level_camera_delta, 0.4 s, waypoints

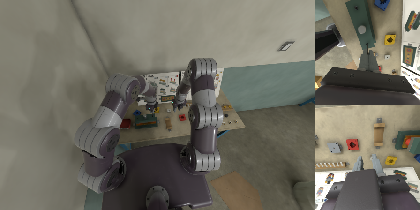R 156 718 449, 0 100 0, -97 -1 -26, 30. L -41 683 415, 1 100 1, 33 -1 95, 4. Camera 890, 0 82 57, 100 0 0

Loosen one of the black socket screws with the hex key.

R500500500 L500502500500398499496
